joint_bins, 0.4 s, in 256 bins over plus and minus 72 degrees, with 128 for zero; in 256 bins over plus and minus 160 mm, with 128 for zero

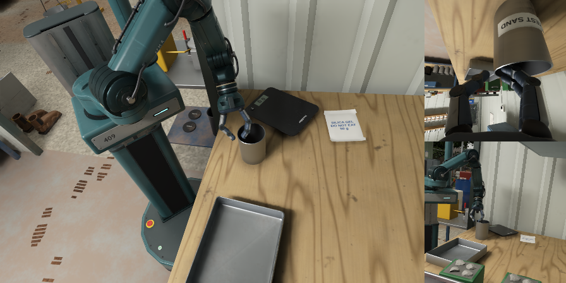R joints -18 -83 50 116 -47 48 74, 271 281 115, 59 -22 -78, 34 94 0, 18, tips 0 -16 121, 10 16 122, -10 16 122. Torso joints 859. Camera 724 59 704, -62 19 -76, 48 86 -18

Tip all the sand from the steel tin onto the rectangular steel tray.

129 128 135 126 125 125 132 47 128 125 129 128 129 129 128 129 129 128
